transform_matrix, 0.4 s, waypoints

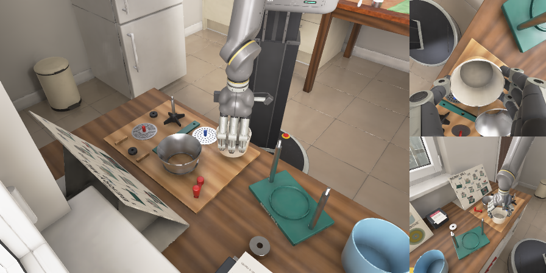R 503 -87 841, 1 0 -100, 100 6 1, 103, tips 0 -65 176, 30 54 178, 0 62 178, -30 54 178. Base. Camera 1193 -23 1461, -72 -16 -68, -22 98 -1
matrix: -0.065 0.998 0.005 0.503 0.998 0.065 0.001 -0.087 0.000 0.005 -1.000 0.841; gripper: 0.103; thumb: 0.000 -0.065 0.176; index: 0.030 0.054 0.178; middle: 0.000 0.062 0.178; ring: -0.030 0.054 0.178
base: 0.000 0.000 0.000

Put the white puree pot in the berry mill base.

matrix: 0.010 1.000 0.001 0.514 1.000 -0.010 -0.005 -0.073 -0.005 0.001 -1.000 0.921; gripper: 0.088; thumb: 0.000 -0.050 0.176; index: 0.030 0.047 0.178; middle: 0.000 0.047 0.179; ring: -0.030 0.047 0.178
base: 0.000 0.000 -0.001
